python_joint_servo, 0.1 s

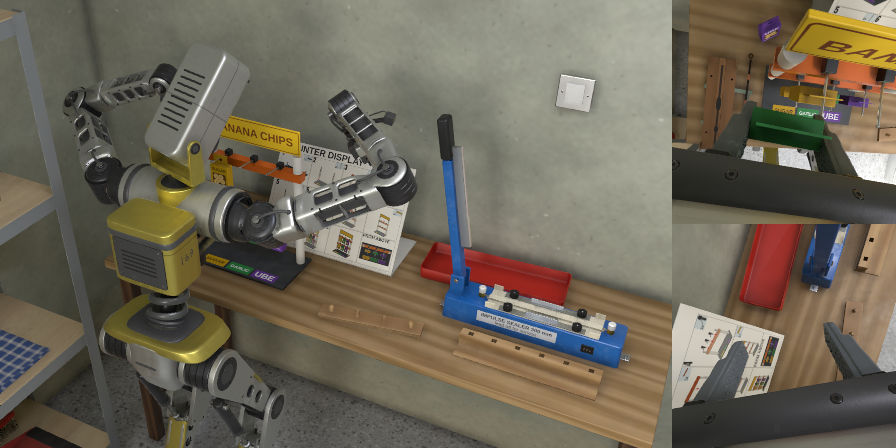R joints 137 60 -112 114 -91 109 106, 405 -352 351, 24 -44 -87, -88 -48 0, 79. L joints 110 52 -65 130 -71 104 77, 325 163 356, 32 -10 -94, -10 -99 7, 55. Torso joints 368. Base. Camera -1168 -1003 1294, 75 38 -54, 45 -89 0
right.servo_j([2.399, 1.051, -1.959, 1.992, -1.584, 1.906, 1.848])
right.gripper.move(0.079)
left.servo_j([1.918, 0.914, -1.127, 2.266, -1.243, 1.808, 1.339])
left.gripper.move(0.055)
torso.move(0.368)
base.move(0.000, 0.000, 0.000)

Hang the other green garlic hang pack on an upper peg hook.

right.servo_j([2.399, 1.052, -1.959, 1.992, -1.584, 1.906, 1.847])
left.servo_j([1.950, 0.725, -1.187, 2.375, -1.318, 1.753, 1.636])
left.gripper.move(0.053)
